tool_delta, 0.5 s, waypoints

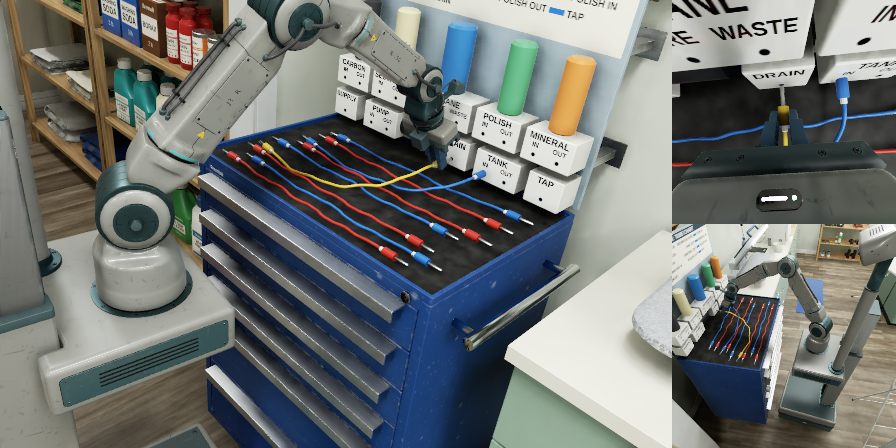R 266 541 1202, 35 87 34, 68 1 -74, 14. Base. Camera 588, 4 51 86, 100 -8 0

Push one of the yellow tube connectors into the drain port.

R534500520500500500486 B500500500
